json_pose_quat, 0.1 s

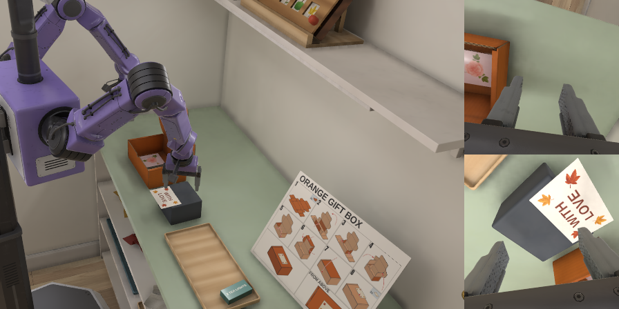R 414 -245 924, 17 21 -96, -78 62 0, 89. L 457 225 947, 0 0 -100, 13 99 0, 48. Base. Camera -310 -1351 1874, 54 65 -53, 80 -59 9
{"right": {"position": [0.414, -0.245, 0.924], "rotation": [0.122, -0.431, 0.892, 0.058], "gripper": 0.089}, "left": {"position": [0.457, 0.225, 0.947], "rotation": [0.002, -0.066, -0.998, 0.000], "gripper": 0.048}, "base": [0.000, 0.000, 0.000]}

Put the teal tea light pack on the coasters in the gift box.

{"right": {"position": [0.399, -0.306, 0.922], "rotation": [0.122, -0.363, 0.922, 0.047]}}
